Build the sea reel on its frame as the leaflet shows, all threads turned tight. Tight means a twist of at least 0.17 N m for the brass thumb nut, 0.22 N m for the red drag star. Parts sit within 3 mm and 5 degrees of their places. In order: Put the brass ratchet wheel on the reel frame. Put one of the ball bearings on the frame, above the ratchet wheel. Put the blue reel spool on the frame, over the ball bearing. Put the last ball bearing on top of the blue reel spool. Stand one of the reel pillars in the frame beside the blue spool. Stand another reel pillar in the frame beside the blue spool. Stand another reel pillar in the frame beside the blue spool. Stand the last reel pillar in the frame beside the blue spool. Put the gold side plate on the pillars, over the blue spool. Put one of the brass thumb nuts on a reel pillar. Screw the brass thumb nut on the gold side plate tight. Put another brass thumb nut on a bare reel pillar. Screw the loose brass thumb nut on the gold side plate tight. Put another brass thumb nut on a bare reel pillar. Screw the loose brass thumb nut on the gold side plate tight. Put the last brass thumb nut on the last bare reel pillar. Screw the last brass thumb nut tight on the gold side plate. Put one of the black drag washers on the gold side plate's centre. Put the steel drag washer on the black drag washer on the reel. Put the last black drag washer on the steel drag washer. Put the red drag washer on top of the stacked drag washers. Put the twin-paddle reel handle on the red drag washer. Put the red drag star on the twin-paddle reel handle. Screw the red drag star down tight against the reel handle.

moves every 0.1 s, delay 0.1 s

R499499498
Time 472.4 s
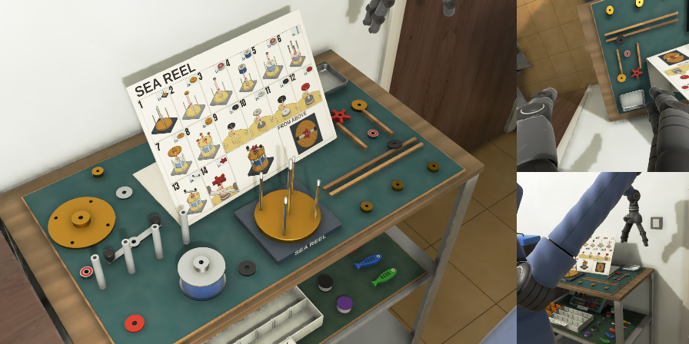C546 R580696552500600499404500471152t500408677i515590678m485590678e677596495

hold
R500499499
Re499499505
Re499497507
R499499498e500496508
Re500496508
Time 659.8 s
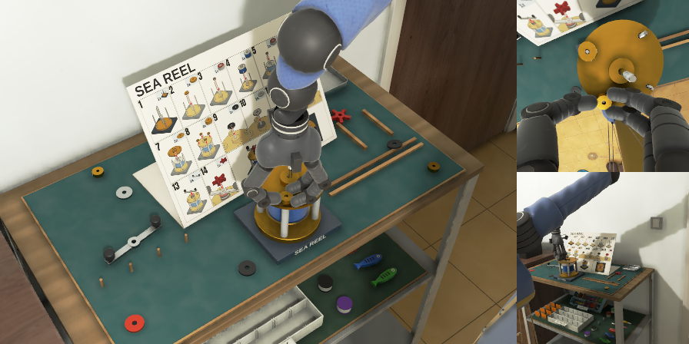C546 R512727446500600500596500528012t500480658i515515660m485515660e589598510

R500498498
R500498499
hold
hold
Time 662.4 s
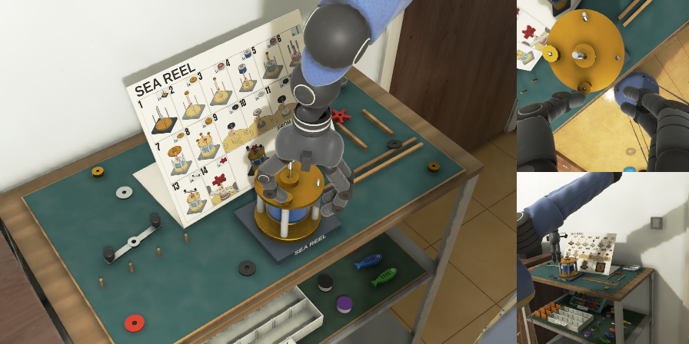C546 R520720444499600500599501484064t500458672i515545676m485545676e597597513

R515506513t500494503
R519507506t500496500
R522507498
R523506489e502500501
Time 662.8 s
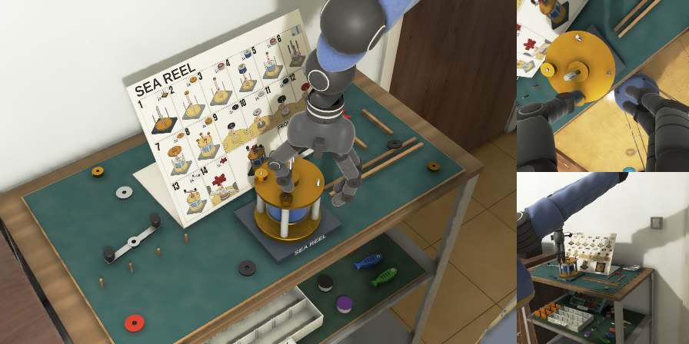C546 R527720448497600500599503484072t500452675i515547678m485547678e606598516

R514505479t500503501e488497495
R502504473t500507501
R486501477t500502502
R477499488
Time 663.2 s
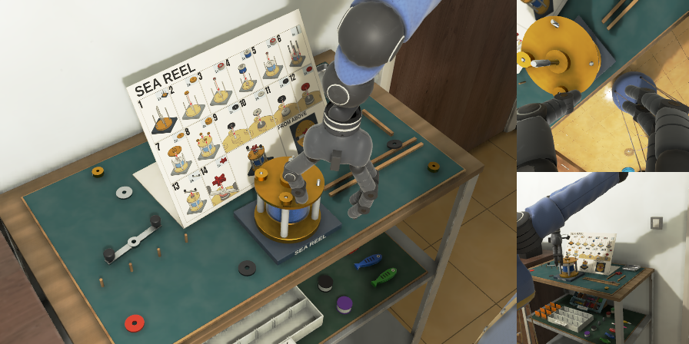C546 R530722440499600500599501484071t500453675i515547678m485547678e598596513

R477499499t500499501
R481498506
R487499513t500497500
R493500519t500496500
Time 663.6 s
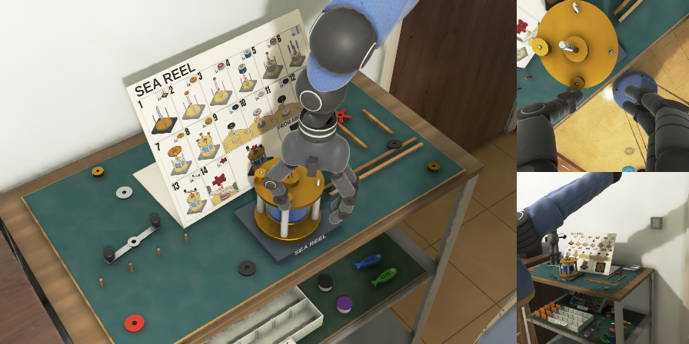C546 R521721440500600500599500484070t500454676i515547678m485546678e593597512

R502500521e516501507
R511500517
R517499510
R521500503t500504500
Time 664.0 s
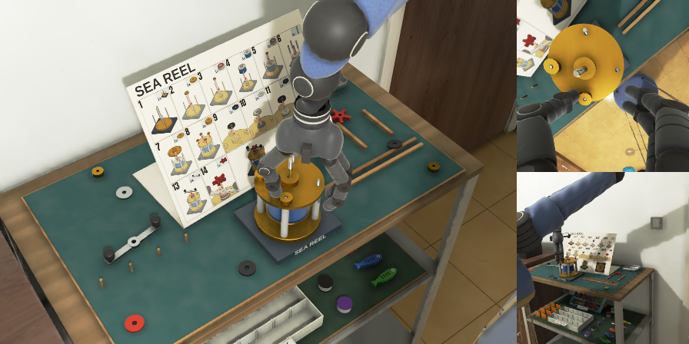C546 R522722448500600500599500484077t500447677i515547678m485546678e601598515

R524500495t500506500
R524500487t500508500
R514499476t500508500
R501499471e482496492
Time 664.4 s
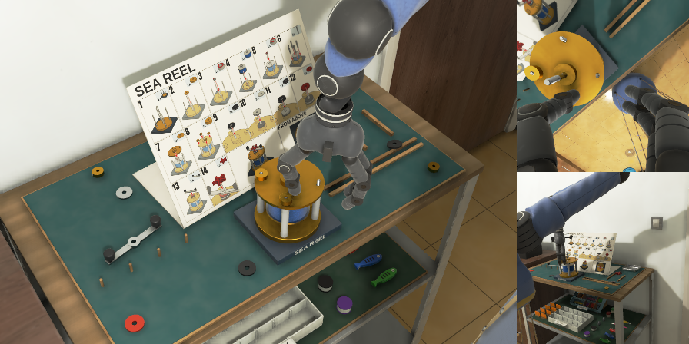C546 R532722446499600500598501483072t500452677i515547678m485546678e603597515

R486499478t500501500
R478499489t500498500
R477500500
R481499507
